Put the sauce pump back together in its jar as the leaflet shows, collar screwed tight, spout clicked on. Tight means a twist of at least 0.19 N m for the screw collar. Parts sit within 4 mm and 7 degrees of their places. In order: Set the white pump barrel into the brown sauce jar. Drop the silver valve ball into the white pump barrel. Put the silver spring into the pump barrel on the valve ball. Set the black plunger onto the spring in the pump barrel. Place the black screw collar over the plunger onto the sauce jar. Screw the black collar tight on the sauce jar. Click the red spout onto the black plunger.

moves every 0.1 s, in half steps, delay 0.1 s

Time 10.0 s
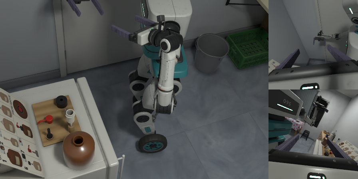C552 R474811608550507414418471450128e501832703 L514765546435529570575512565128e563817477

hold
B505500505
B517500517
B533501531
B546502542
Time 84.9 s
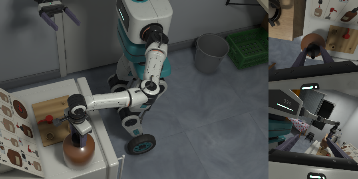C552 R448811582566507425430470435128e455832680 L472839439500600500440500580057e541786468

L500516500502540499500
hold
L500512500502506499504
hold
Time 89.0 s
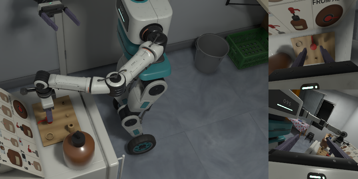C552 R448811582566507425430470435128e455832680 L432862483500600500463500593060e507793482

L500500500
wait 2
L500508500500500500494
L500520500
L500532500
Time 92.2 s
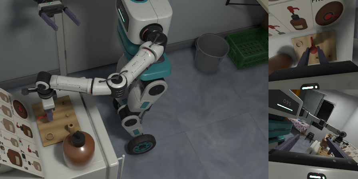C552 R448811582566507425430470435128e455832680 L434860482500600500469500595033e510793480

L533450471502534499500
L534450469500536497500
L534448472499536498500
L532446473500534500500
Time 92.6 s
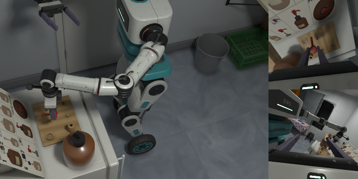C552 R448811582566507425430471435128e455832680 L441849476500600500493500600033e516788476

L532448473500534500500
L532448473500536500500
L532448473500536500500
L532448473500534497500
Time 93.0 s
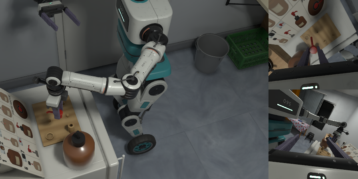C552 R448811582566507425430471435128e455832680 L448837470499600500520500598033e523785473

L533450471500536497500
L534452469500536500500
L537452470500534500500
L539454468500534500500
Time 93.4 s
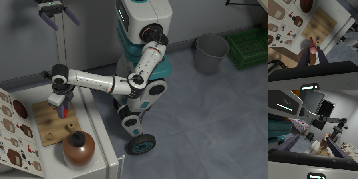C552 R448811582566507425430471435128e455832680 L456826464500600500545500589033e527781472

L540460467500536500500
L542464463499536498500
L544466462499536498500e530482496
L546474462500536500500e535478495
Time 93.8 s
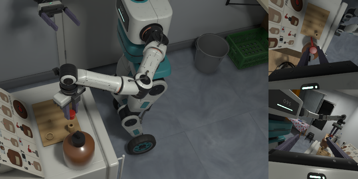C552 R448811582566507425430471435128e455832680 L465817456500600500567500574033e533779470

L548480461500536500500e535488495
L548488458500534500500
L548496458499534498500
L545500463499530498500
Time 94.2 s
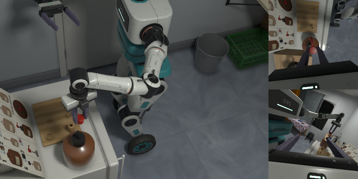C552 R448811582566507425430471435128e455832680 L475813448500600500585500553033e540776469

L537502470499524498500
L523504481500516500500
L511502491500508500500
hold
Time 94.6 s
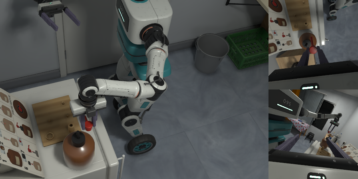C552 R448811582566507425430470435128e455832680 L483813441500600500593500537033e545778468

L502500499
hold
hold
hold
L492500499
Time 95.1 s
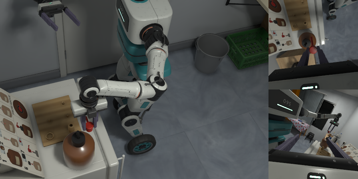C552 R448811582566507425430471435128e455832680 L484813441500600500593500536033e546778468

L483500498
L469500497
L459502495
L458504493
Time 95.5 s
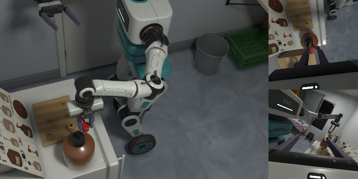C552 R448811582566507425430470435128e455832680 L479813440500600500593500536033e542777469

L464506494
L479510497
L490516498
L497518500
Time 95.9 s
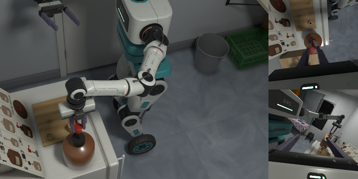C552 R448811582566507425430471435128e455832680 L472815439500600500593500536033e534775471

L500518500
L500520500
L500524500
L500526500
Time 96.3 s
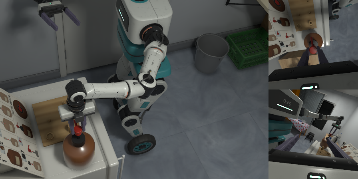C552 R448811582566507425430470435128e455832680 L472819439500600500593500536033e535777470

L500526500
L502536499
L500542497
L501544494
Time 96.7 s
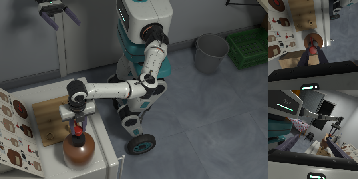C552 R448811582566507425430470435128e455832680 L472820440499600499593501536033e537778469

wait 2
L504542492
L504536492
L502526493
L502514493
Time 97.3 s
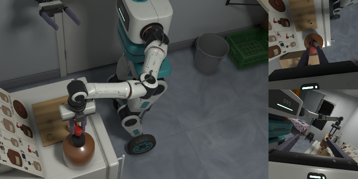C552 R448811582566507425430470435128e455832680 L472820440498600499593502535033e537779469

L502504493
L503494495500498497500
L502492496
L502490499
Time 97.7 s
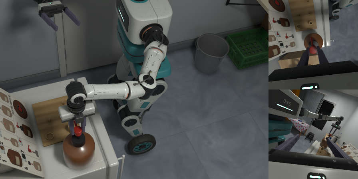C552 R448811582566507425430471435128e455832680 L472820439500600501593500536033e536778470

hold
hold
L502494499
L502496499
L502498499
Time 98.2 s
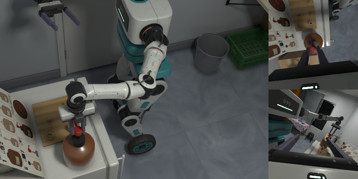C552 R448811582566507425430471435128e455832680 L472820439500600501593500536033e536778470

L502500499
L502502499
L502502499499500498528
hold
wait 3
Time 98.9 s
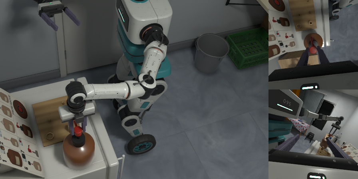C552 R448811582566507425430471435128e455832680 L472820439500600500593500536048e536778470

hold
L498498501
L498488501
L503474503
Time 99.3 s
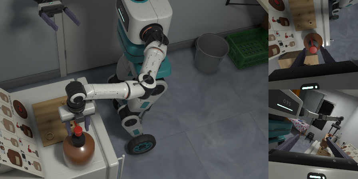C552 R448811582566507425430471435128e455832680 L472820439501600500593499536061e536778470

L508450509497500503500e507476502
L514434517494500505500
L521438529488500510500
L530452540481500515500
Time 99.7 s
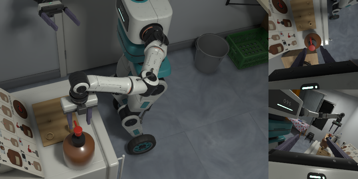C552 R448811582566507425430470435128e455832680 L474808442497600496593504536061e537774470

L538472546475500520500
L543488553472500523500
L543498555471500521500
L540500555474500522500
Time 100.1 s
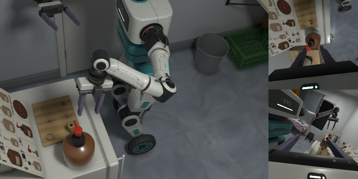C552 R448811582566507425430471435128e455832680 L483803452482595476591525533061e555779467

L534500547478500518500
L528500537485500513500
L518500522491500508500
L508502509495500504500
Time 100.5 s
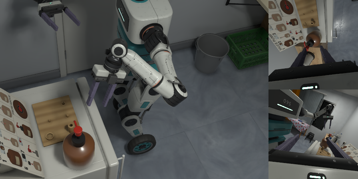C552 R448811582566507425430470435128e455832680 L490803461470587461587542528061e568785468

L503502503
hold
hold
hold
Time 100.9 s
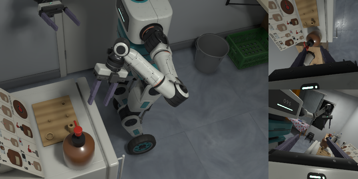C552 R448811582566507425430470435128e455832680 L490803462470587460586543527061e570786468

hold
hold
hold
hold
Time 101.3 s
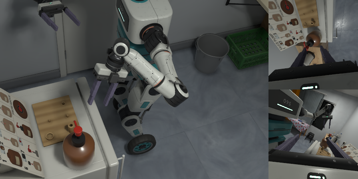C552 R448811582566507425430470435128e455832680 L490803462470587460586543527061e569786468

hold
hold
hold
hold
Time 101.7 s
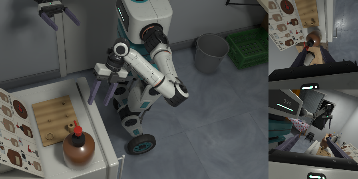C552 R448811582566507425430471435128e455832680 L490803462470587460586543527061e569786468

done
